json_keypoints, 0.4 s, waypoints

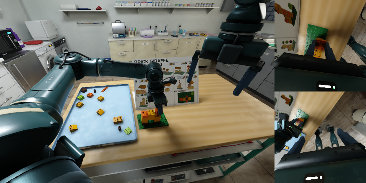R 444 6 315, 0 0 -100, 0 -100 0, 110. L 474 157 99, 14 -16 -98, -75 -66 0, 31. Base. Camera 103 47 483, 68 43 -59, 54 -84 0
{"right": {"points": [443.8, 6.4, 435.5, 443.8, 71.3, 315.4, 443.8, -58.7, 315.5]}, "left": {"points": [456.7, 176.6, 216.6, 454.9, 140.3, 99.4, 492.7, 173.8, 99.4]}, "base": [0.0, 0.0, 0.000]}

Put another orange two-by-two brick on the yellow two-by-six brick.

{"right": {"points": [443.7, 6.2, 435.4, 443.7, 71.1, 315.4, 443.7, -58.9, 315.4]}, "left": {"points": [455.9, 178.2, 213.6, 465.6, 152.0, 96.5, 480.7, 165.2, 96.4]}, "base": [0.4, 0.2, 0.000]}
